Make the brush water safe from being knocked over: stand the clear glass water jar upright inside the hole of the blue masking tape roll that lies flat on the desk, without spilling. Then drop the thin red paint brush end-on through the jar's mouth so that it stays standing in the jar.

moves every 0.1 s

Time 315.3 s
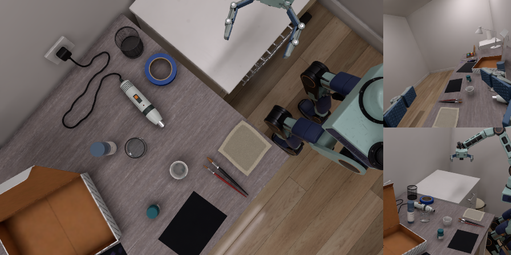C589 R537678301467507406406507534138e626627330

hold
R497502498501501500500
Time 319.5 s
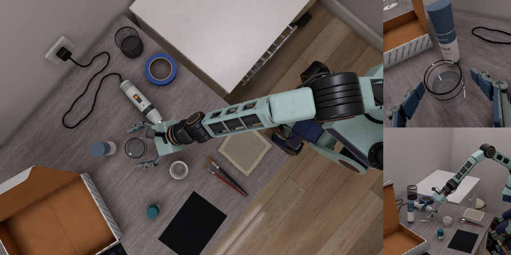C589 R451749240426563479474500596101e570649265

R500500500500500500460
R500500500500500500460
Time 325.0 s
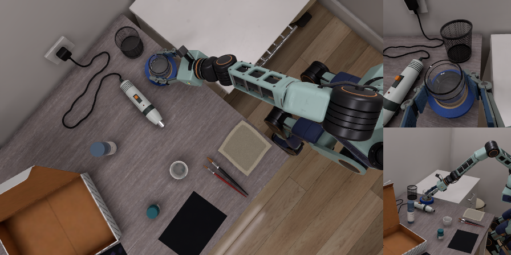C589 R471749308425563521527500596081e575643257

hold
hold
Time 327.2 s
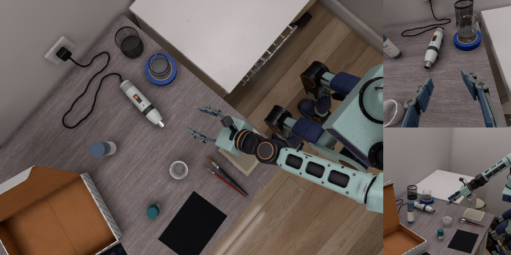C589 R504739259435567535546500589062e614636215

R520501447499504500500e514482511
R521502446500504499494e507484513
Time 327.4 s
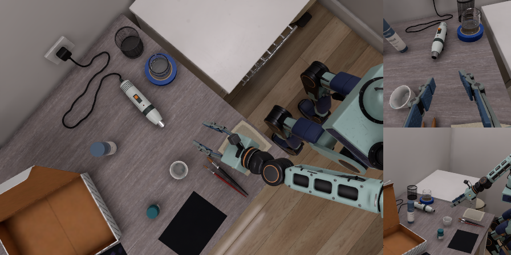C589 R509739246436567536549500587057e617632217

R521503449500505499500e503490509
R521503450499505499491e501495505
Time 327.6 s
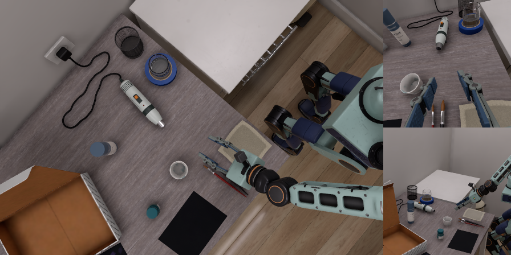C589 R513740235437568539552500585050e618630219

R521505448499504498500e500501500
R519507451500504498489e496505497
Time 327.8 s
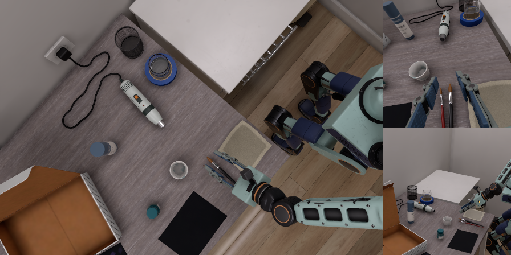C589 R518741224439569540555500583042e618630219

R514517459500505499500e490514490
R505528473499505499496e487523483
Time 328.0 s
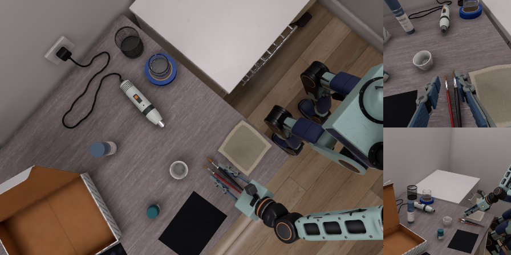C589 R520745216441569543558499581034e616633216

R499529487499503499500
R497521497499502499500
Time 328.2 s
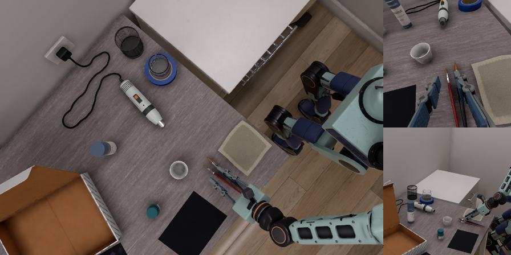C589 R520751214443569544560499580034e614638213

R497510501
hold
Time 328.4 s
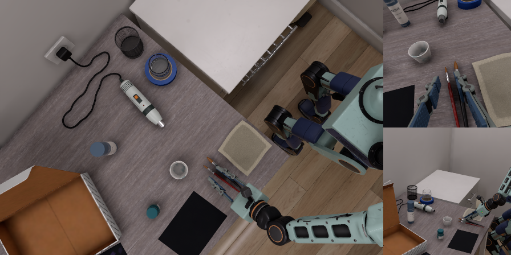C589 R519753214443570544561499579034e612640212

hold
hold
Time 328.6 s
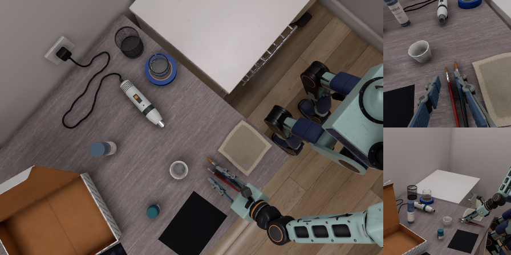C589 R519753214443570544561499580034e612640212

R500500501500500500482
R499501500
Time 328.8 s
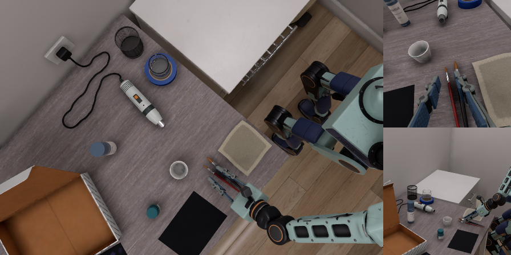C589 R519753214443570544561499580032e612640212

R497503499500500501500
R497504499
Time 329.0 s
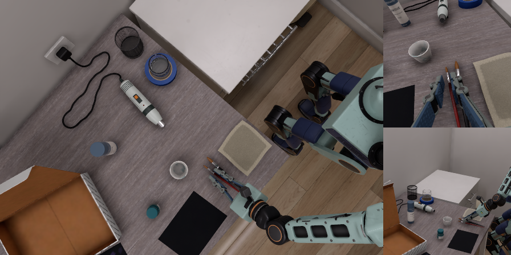C589 R519754214443569544561500580016e612641211

R499505500
R500505500
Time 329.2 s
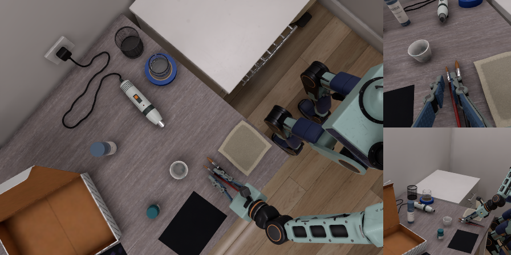C589 R518755214443569544561500580016e612641211

R500506500
R500506500
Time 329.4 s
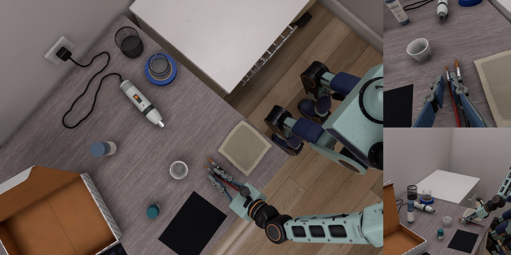C589 R518756214443569544561500580016e611642210

R500505500
R500505500
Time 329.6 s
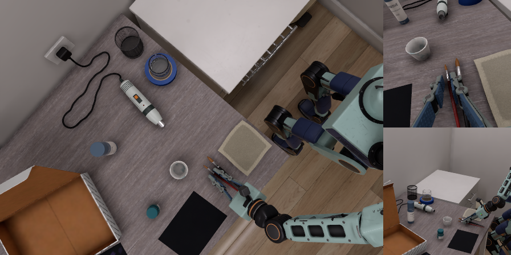C589 R518757214443569544561500580016e611643210

R500504499
R500500500
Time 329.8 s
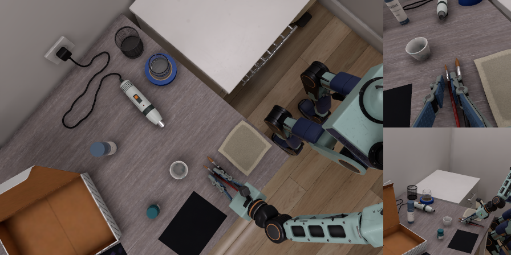C589 R518757214442569544561500580016e611643210

hold
hold
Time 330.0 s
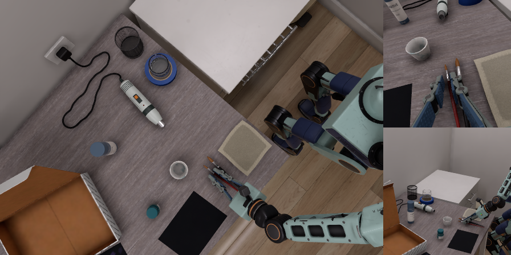C589 R518757214443569544561500580016e611643210

hold
hold
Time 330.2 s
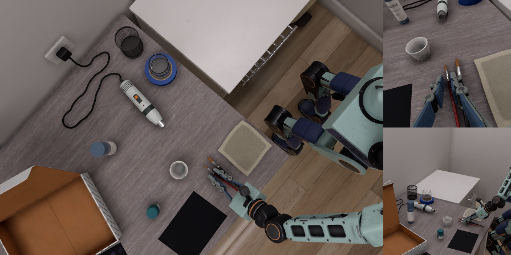C589 R518757214443569544561500580016e611643210

hold
R499501499500500500484
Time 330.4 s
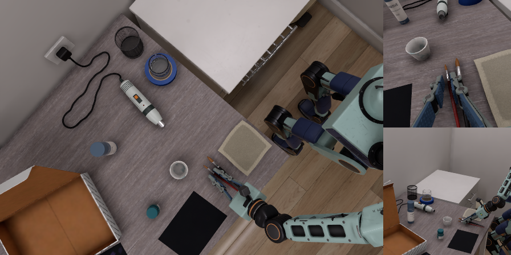C589 R518757214443569544561500580016e611643210

hold
hold
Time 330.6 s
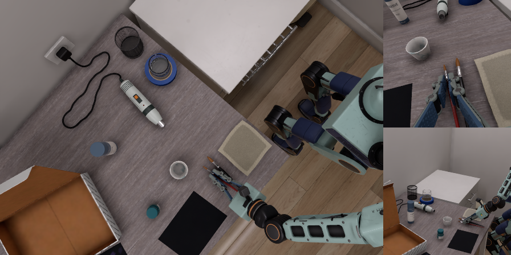C589 R518757214443569544561500580007e611643210

R500501500
hold
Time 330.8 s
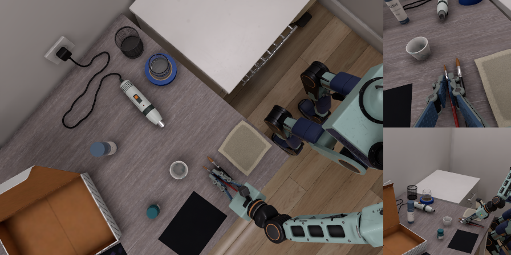C589 R518757214443569544561500580006e611643210

hold
hold
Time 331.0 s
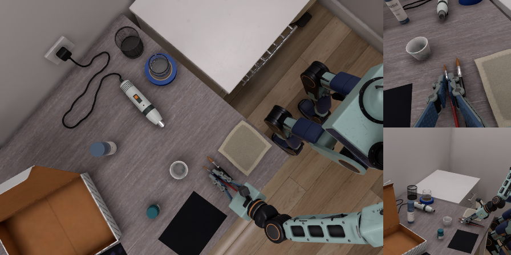C589 R518757214443569544561500580006e611643210

hold
R500495501498501500500
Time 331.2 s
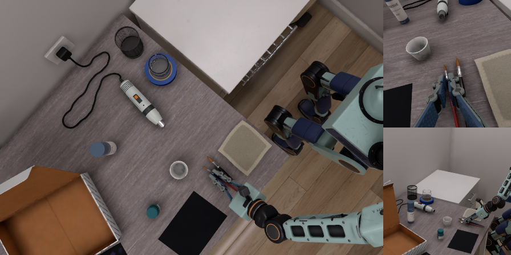C589 R518757214443569544561500580006e611643210

R499488503496503499500
R495480510492506499500
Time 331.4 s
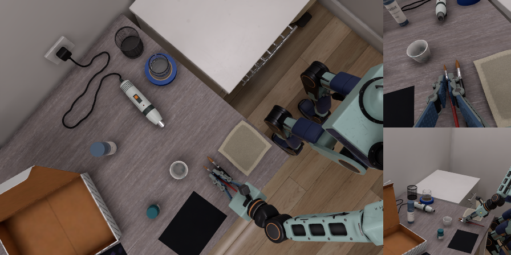C589 R518754214444571542563503578006e611641212

R492478517488509499500
R489479524486511498500
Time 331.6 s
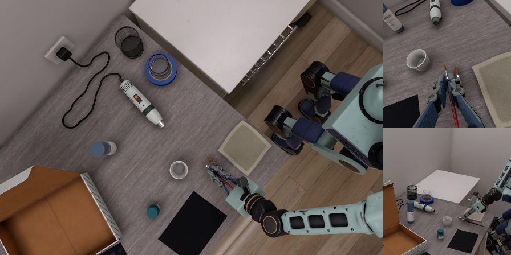C589 R516749219448576539569510572006e609635218

R487481528486512498500
R486483530485512498500
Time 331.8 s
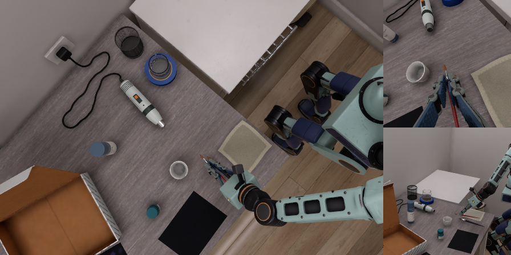C589 R513745225452581535575516564006e607630226

R487483531485512498500
R486482531485512498500e487482546
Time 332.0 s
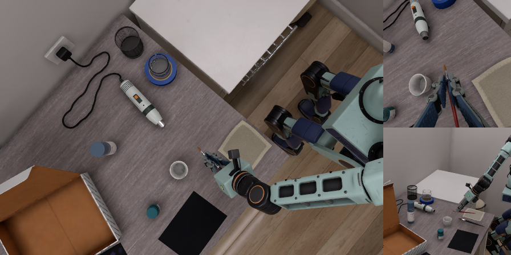C589 R510741232457585530581522554006e604626234

R486483530485511498500e487484550
R486483530485511499500e489487549
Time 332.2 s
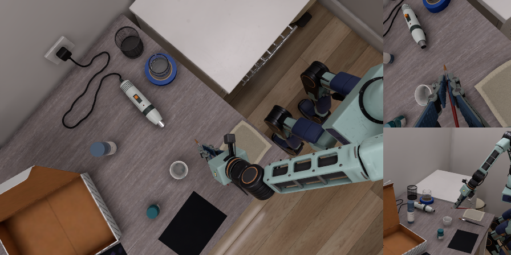C589 R507737239460589523585527545006e601623245

R486483530485512499500e491490549
R486484530485512498500e492494548
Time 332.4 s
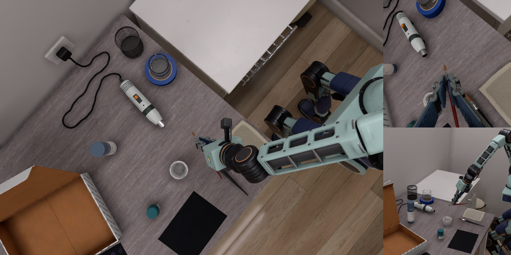C589 R504734246463591516589531533006e599620256

R485485531485512498500e494497546
R485485531485511499500e495499545
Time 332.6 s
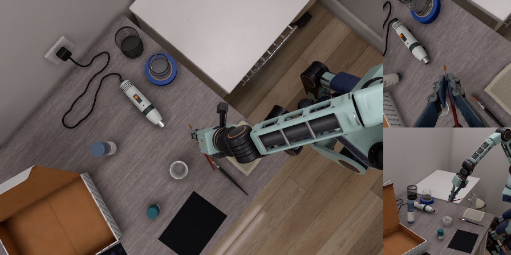C589 R501730252465593509592532521006e598620266

R486486532485511499500e495501545
R485488533484512498500e495504545
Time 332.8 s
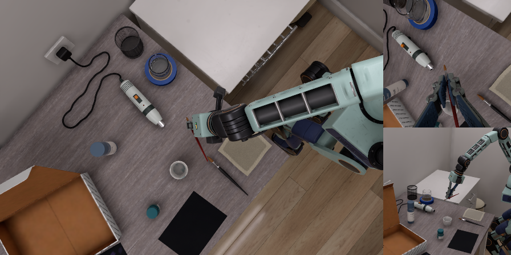C589 R498727259466594501594533509006e597620275

R484490533484512498500e494508545
R485492533485512498500e495511545
